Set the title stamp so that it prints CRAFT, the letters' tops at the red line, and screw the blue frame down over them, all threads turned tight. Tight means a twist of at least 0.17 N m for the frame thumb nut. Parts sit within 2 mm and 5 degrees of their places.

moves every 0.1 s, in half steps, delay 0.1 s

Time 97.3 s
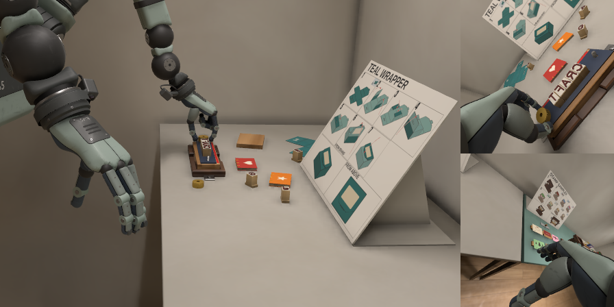C518 R465568410500600500585500447081t513490603i518589604m503590605r489590602e382508404 L489600599500600500400500492017t514480604i513440605m505462555r492465549e442486604

Lt501499500i499502500m500500502
Lt501494499i500506499
Lt500488498i501512498r500500501
Lt500484497i502515497
Lt497487497i503514497m500500501
Lt497487497
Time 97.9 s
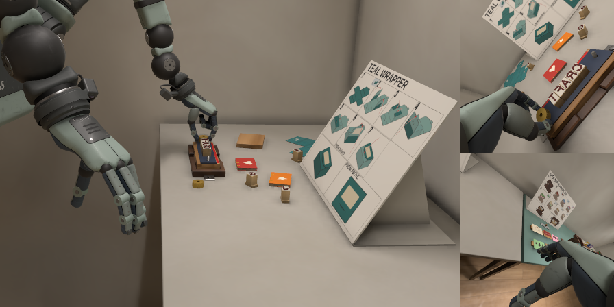C518 R465568410500600500585500447081t513490603i518589604m503590605r489590602e382508404 L489600599500600500400500492010t515476604i512444605m505463557r492465551e442486604

Lt497487496i504514496
Lt497486496
Lt497485496i503515495r500500501
Lt497484496i502515495
Lt498484497i502516496
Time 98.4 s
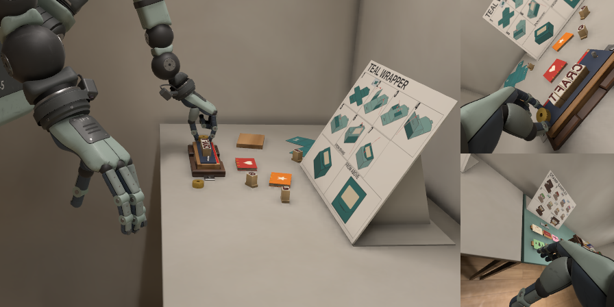C518 R465568410500600500585500447081t513490603i518589604m503590605r489590602e382508404 L489600599500600500400500492009t510475604i518445605m505463558r492465552e441486604

Lt500483497
Li499516496
L498500502t496498499i503503499
Lt495501499i505500499
Li504499499
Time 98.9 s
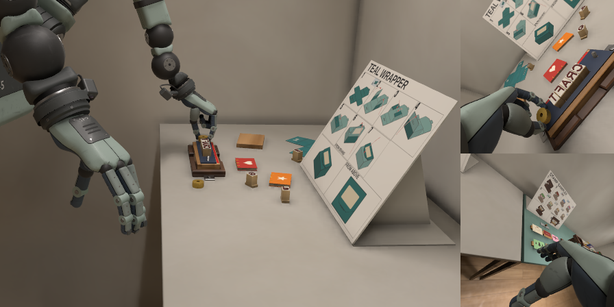C518 R465568410500600500585500447081t513490603i518589604m503590605r489590602e382508404 L489600599500600500400500492004t502471604i525448606m505463558r492465552e441486604

Lt500505500i499496500
Lt507507500i492493500
Lt513507500i487493500m500500501
Lt514505500i487496500
Lt509499500i492502500
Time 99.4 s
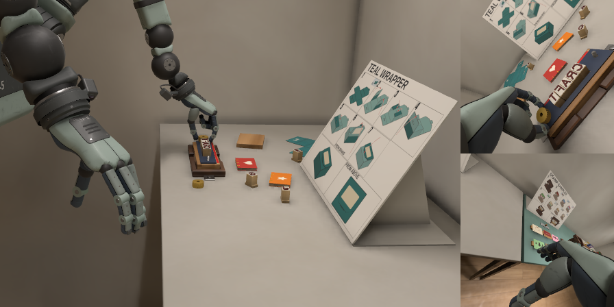C518 R465568410500600500585500447081t513490603i518589604m503590605r489590602e382508404 L489600599500600500400500492015t509479604i518440605m505463558r492465552e442486604

Lt504491499i497510499
Lt501485497i501515497
Lt498486497i502515496
hold
Lt497487497i503514496
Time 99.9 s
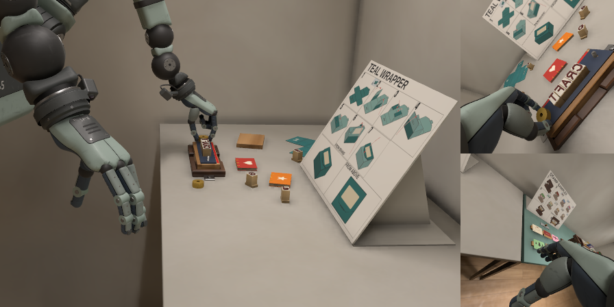C518 R465568410500600500585500447081t513490603i518589604m503590605r489590602e382508404 L489600599500600500400500492009t514475604i513444605m505463559r492465552e442486604

Li504514496
Lt497486496i504515495
Lt498485496i504515495
Lt498484496i503516495
Lt499483497
